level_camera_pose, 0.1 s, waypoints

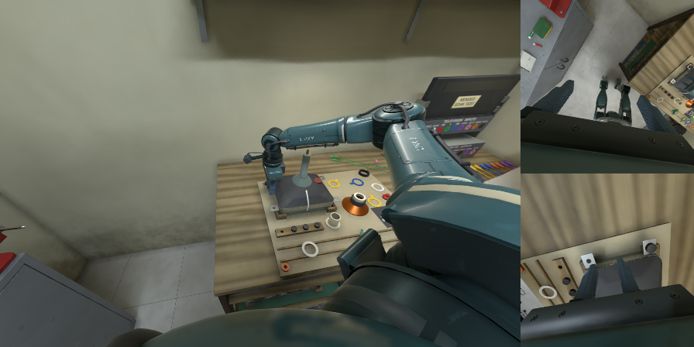R 40 462 490, 0 100 2, -17 -2 99, 34. L -416 18 199, 0 100 0, 82 0 57, 110. Base. Head -34 39. Camera 582, 0 62 78, 100 0 0
R510616372500600502483498599034 L396504300500600500582500557110 B500500500 E500500

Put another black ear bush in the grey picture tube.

R515616360500600501483499598034 E504500
